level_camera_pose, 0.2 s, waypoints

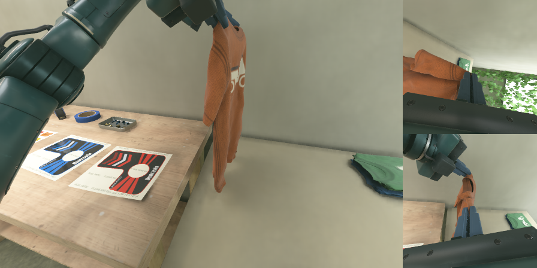R 30 -37 323, 44 37 82, 86 -42 -28, 3. L 80 -43 474, 84 50 21, 54 -82 -19, 3. Base. Head 12 30. Camera 400, 0 50 87, 100 0 0
R508491331544537582586458472003 L520489369584550521554418481003 B500500500 E500500

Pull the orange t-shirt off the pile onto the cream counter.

R508491331544536582586458473001 L520489369584550521553417481000 E495500
